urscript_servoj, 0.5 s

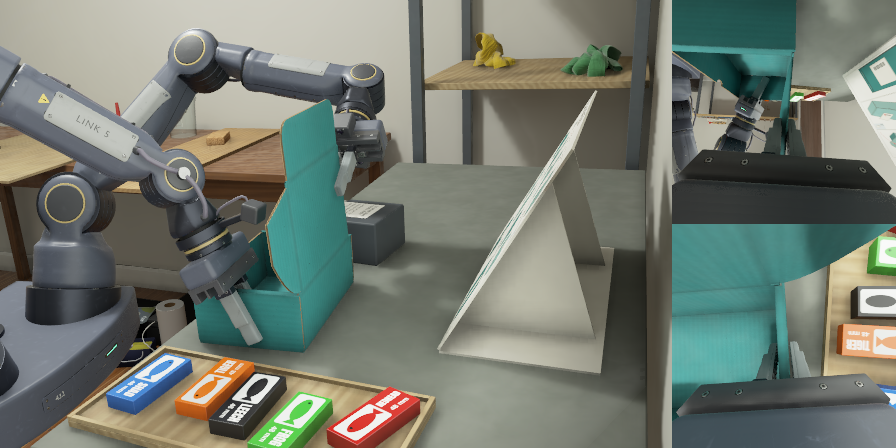R joints -39 30 -16 108 -38 34 54, 492 -67 825, 41 -1 -91, -4 -100 0, 17. L joints 15 39 19 65 28 82 80, 562 119 968, -5 -86 -50, 100 -8 5, 7. Torso joints 358. Base. Camera 820 -833 1237, -25 92 -31, 97 24 -6
servoj([-0.6825, 0.5273, -0.2805, 1.8800, -0.6547, 0.6013, 0.9368]) # right
rq_move(215) # right
servoj([0.2657, 0.6785, 0.3324, 1.1278, 0.4910, 1.4348, 1.3892]) # left
rq_move(239) # left
set_torso([0.358])
set_base([0.000, 0.000, 0.0000])

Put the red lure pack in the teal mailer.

servoj([-0.6923, 0.2859, -0.2480, 1.8666, -0.5976, 0.8264, 0.7964]) # right
rq_move(185) # right
servoj([0.2662, 0.6784, 0.3323, 1.1309, 0.4918, 1.4342, 1.3901]) # left
rq_move(255) # left
